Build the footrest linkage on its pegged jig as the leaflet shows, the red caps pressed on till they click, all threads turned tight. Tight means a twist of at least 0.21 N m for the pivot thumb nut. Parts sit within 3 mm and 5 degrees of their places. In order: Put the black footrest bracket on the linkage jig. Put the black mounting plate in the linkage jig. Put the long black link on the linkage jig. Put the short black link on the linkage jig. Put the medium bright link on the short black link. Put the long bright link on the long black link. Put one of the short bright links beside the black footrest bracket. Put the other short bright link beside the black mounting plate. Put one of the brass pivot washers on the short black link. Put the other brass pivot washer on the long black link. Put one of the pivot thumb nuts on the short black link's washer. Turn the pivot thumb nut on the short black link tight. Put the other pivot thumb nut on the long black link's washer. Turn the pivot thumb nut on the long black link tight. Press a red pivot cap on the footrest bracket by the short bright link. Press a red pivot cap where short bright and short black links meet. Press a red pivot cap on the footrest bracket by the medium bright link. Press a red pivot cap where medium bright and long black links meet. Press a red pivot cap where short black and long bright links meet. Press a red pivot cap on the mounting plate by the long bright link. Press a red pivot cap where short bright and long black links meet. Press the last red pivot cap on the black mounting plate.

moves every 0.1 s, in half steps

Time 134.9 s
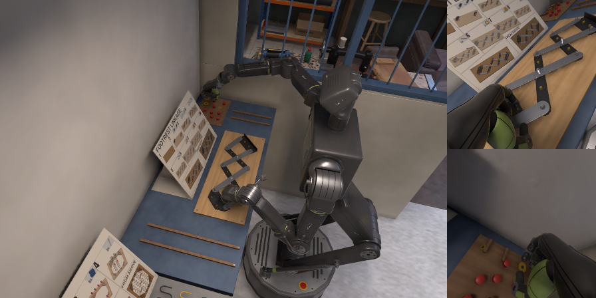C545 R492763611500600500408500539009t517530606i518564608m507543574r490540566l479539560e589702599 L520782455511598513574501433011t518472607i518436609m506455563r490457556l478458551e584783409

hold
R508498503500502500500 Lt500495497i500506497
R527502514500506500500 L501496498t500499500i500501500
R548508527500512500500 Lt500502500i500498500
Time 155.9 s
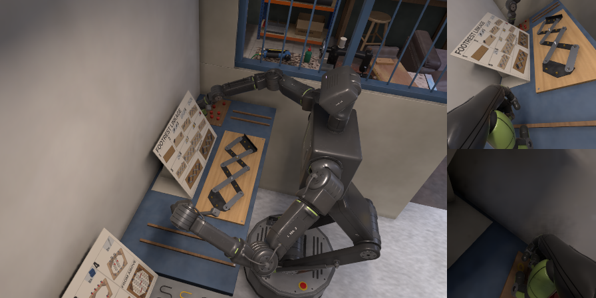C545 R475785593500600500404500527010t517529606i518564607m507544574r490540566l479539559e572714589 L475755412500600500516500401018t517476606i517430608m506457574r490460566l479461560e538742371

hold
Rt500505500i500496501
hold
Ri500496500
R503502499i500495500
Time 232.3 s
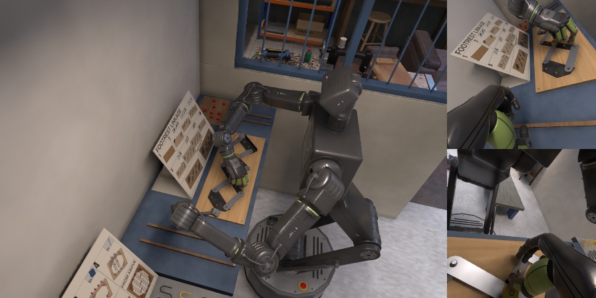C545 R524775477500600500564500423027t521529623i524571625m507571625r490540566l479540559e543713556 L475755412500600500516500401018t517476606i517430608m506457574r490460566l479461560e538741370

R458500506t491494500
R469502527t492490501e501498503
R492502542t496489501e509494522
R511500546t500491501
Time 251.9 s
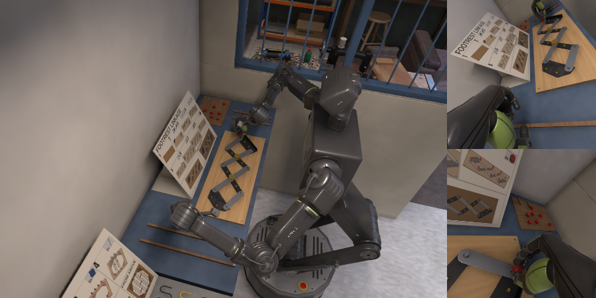C545 R532772553500600500444500583010t515533624i525557626m507559625r490543556l478542550e585713596 L474755412500600500516500401018t517476606i517430608m506457574r490460566l479461560e538741370

R504506499
R504506501
R502506501
R502506501
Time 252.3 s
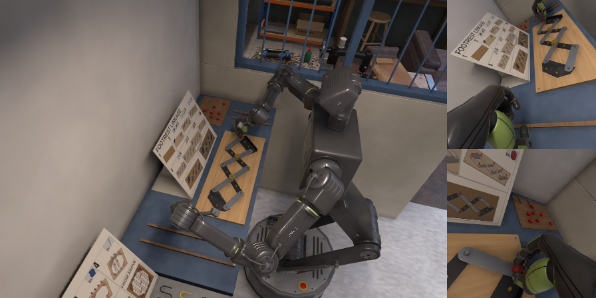C545 R532774553500600500444500583010t515533624i525557626m507559625r490543556l478542551e585714596 L474755412500600500516500401018t517476606i517430608m506457574r490460566l479461560e538741370

R503506499499500502500
R503506499
hold
R500498500
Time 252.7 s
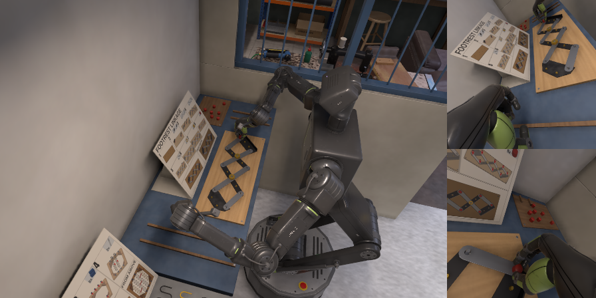C545 R532776553499600500444500583010t515533624i525557626m507559625r490543556l478542551e585715596 L474755412500600500516500401018t517476606i517430608m506457574r490460566l479461560e538741370

hold
hold
R502498501t503519493i497490496m499492497r500501500l500500501
R502500501t504522492i497488495m499490496
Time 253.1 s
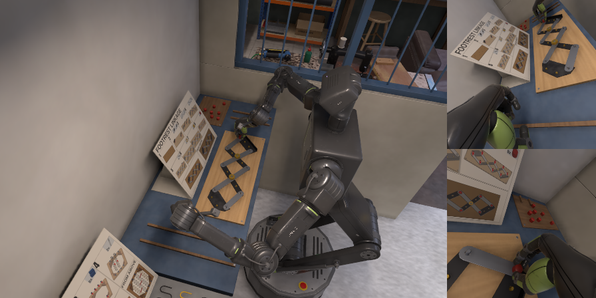C545 R532775553499600500444500583010t515533624i524557626m506559625r490543556l478542551e585715596 L474755412500600500516500401018t517476606i517430608m506457574r490460566l479461560e538741370

Rt503523492i497487495
R502502501
R502502501l501500500
R502504501
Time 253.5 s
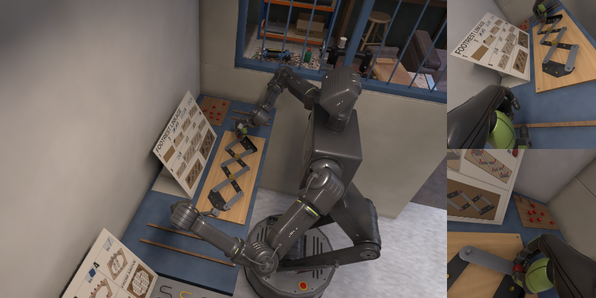C545 R532776553499600500444500583008t516534624i524557626m506558625r490543556l478542551e585715596 L475755412500600500516500401018t517476606i517430608m506457574r490460566l479461560e538741370

R502504501
R502506501
R502508501
R502508501e496496499
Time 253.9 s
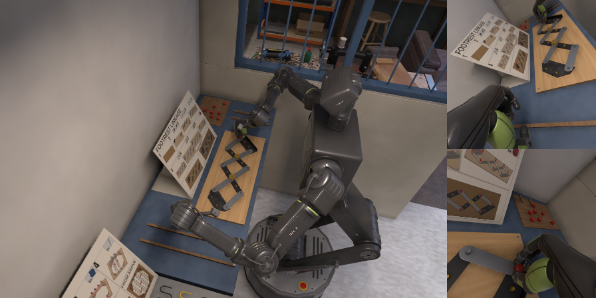C545 R532776553499600500444499583008t516534624i524556625m506558625r490543556l478542551e585715596 L475755412500600500516500401018t517476606i517430608m506457574r490460566l479461560e538741370

R502508501
R504510501
R504512501
R504512501
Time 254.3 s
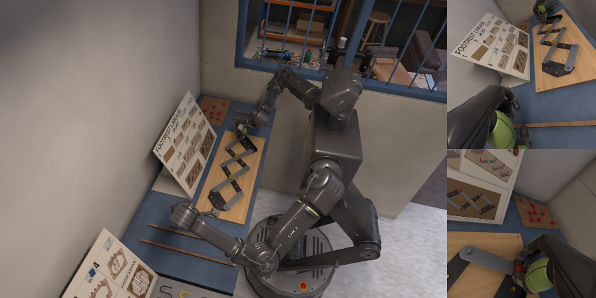C545 R532777553498600500444499583008t516534624i524555625m506557625r490543556l478542551e584714596 L475755412500600500516500401018t517476606i517430608m506457574r490460566l479461560e538741371

R501500503500500500500
R502500501
hold
R502500501
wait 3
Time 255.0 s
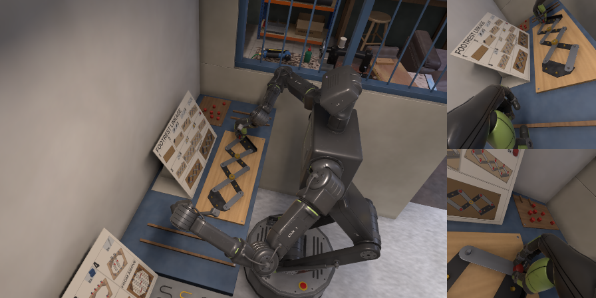C545 R532777553499600501444499583008t516534624i524555625m506557625r490543556l478542551e584714596 L474755412500600500516500401018t517476606i517430608m506457574r490460566l479461560e538741371

R502496501501500498500t502523491i497490496
R503490499
R502490501
R502490501
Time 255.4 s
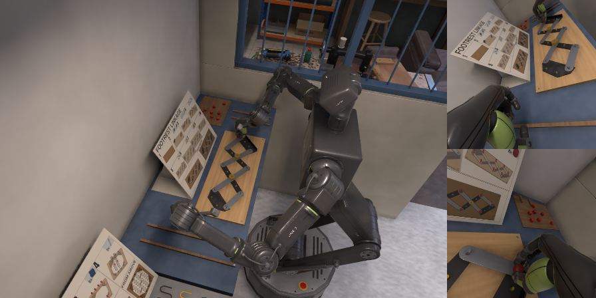C545 R532776553500600501444499583008t516534624i523556625m506558625r490543556l478542551e584714596 L474755412500600500516500401018t517476606i517430608m506457574r490460566l479461560e538741370

hold
R502494501
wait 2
Rt500517494i498491497m500493497
Rt500506498i500497499m500498499
Rt500499500i500501500m500501500
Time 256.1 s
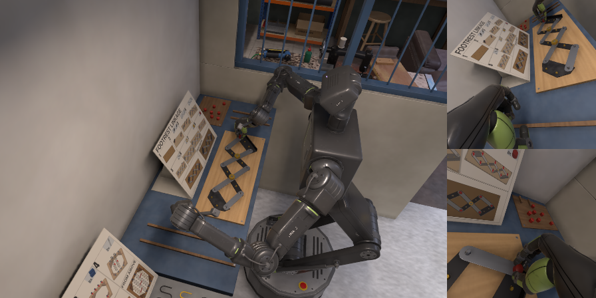C545 R532775553499600501444499583010t516533624i524557626m506558625r490543556l478542551e584714596 L474755412500600500516500401018t517476606i517430608m506457574r490460566l479461560e538741370

Rt500497500i500503500m500503500
Rt500496500i500505500m500505500
Rt500494500i500509500m500508500r500498503l501498502
Rt500496500m500506500r500499503l500499503
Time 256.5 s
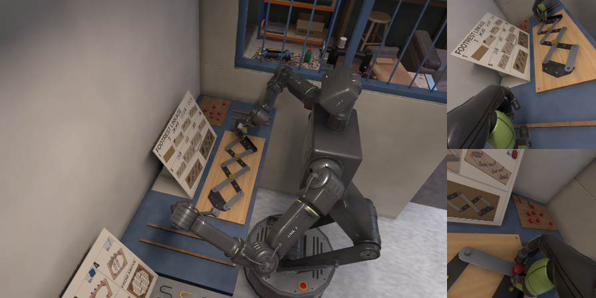C545 R532775553499600501444499583023t515527624i524564626m506565626r490542557l479541552e584714596 L474755412500600500516500401018t517476606i517430608m506457574r490460566l479461560e538741370

Rt500499500i500504500m500503500r500498506l500498506
Rr500499503
Rl500500503
Rr500500502l500500502
R502496501
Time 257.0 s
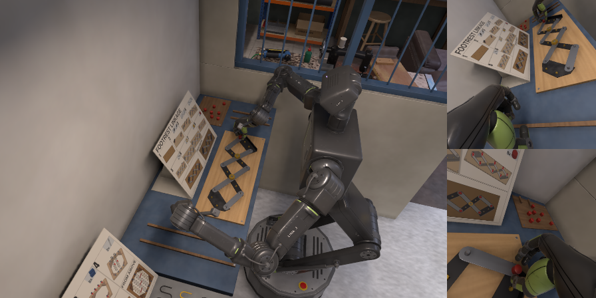C545 R532775553499600501444499583025t516527624i524567626m506567625r490541562l478540558e584714596 L474755412500600500516500401018t517476606i517430608m506457574r490460566l479461560e538741370

R502494501r500500502
R502482501r500500502l501500501
R499470504r500500502
R486456523500496500500r500500502
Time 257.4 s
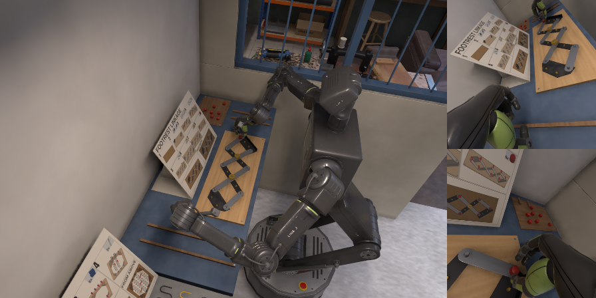C545 R532772553499600501444499583025t516527624i524567626m506567625r490541565l479539559e585712596 L474755412500600500516500401018t517476606i517430608m506457574r490460566l479461560e538741370

R468450544498494499500
R451460568497494501500r500499501
R440478581499494502500
R435490588500494500500e519484507
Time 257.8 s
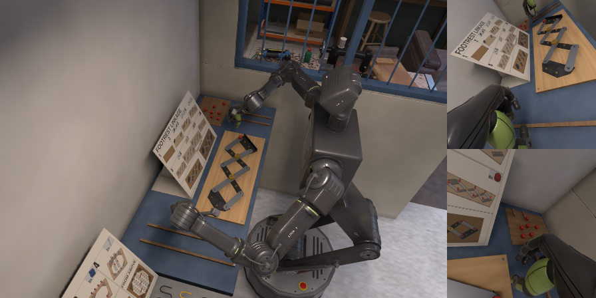C545 R522764566499600500440500580025t516527624i524567626m506567625r490540566l479539559e592708599 L475755412500600500516500401018t517476606i517430608m506457574r490460566l479461560e538741370

R433496589500494500500
R433498589501494503500
R435500588501492503500
R435500588499492502500
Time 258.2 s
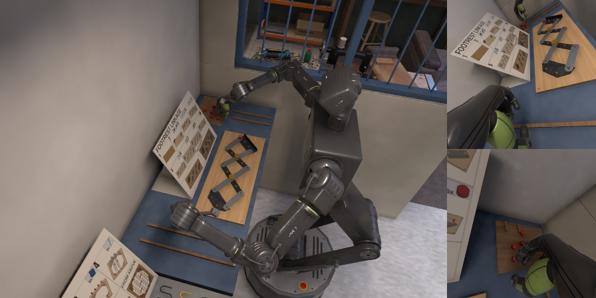C545 R508764585500600500436500577025t516527624i524567626m506567625r490540566l479539559e592707600 L474755412500600500516500401018t517476606i517430608m506457574r490460566l479461560e538741370

R433498589499494502500
R433500587502494501500
R434502585502494501500
R442512575501494503500e457502483
